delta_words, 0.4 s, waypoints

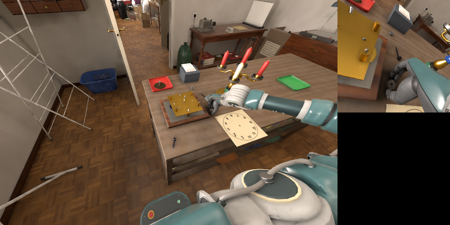R 250 492 432, 0 100 0, -1 0 100, 30, tips 15 25 124, 24 70 125, 6 69 125, -10 40 66, -22 39 59. Base. Head -20 50. Camera 1356, 0 77 64, 100 0 0

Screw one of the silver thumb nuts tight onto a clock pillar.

R right 0 close 11t500505500i500494500m500492500r500500500l500500500
